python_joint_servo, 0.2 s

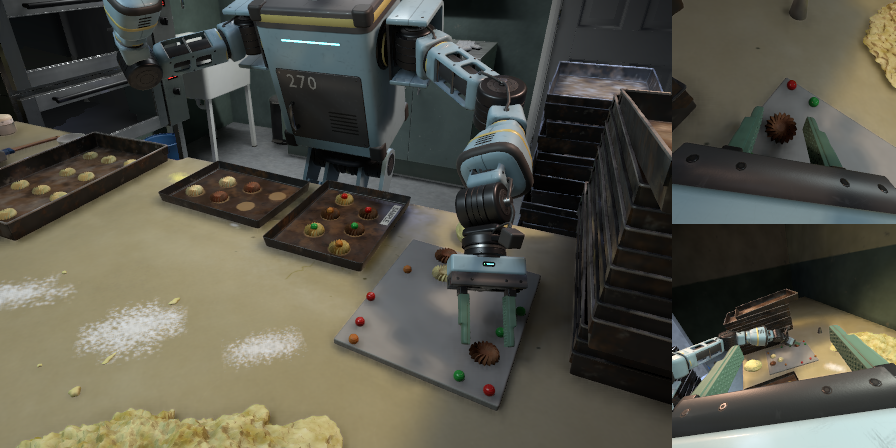R joints 93 35 -27 109 -80 59 -7, 470 -76 513, 27 96 -7, 96 -27 6, 110. L joints 92 54 -88 52 61 -31 -143, 694 597 47, 70 26 -67, 35 -94 -1, 52. Torso joints 463. Base. Camera 1246 623 546, -77 -39 -51, -44 90 -1
right.servo_j([1.617, 0.606, -0.473, 1.911, -1.397, 1.023, -0.124])
right.gripper.move(0.110)
left.servo_j([1.607, 0.943, -1.532, 0.915, 1.064, -0.543, -2.495])
left.gripper.move(0.052)
torso.move(0.463)
base.move(0.000, 0.000, 0.000)

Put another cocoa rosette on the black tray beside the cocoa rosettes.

left.servo_j([1.581, 0.919, -1.531, 0.877, 1.052, -0.508, -2.486])
left.gripper.move(0.049)
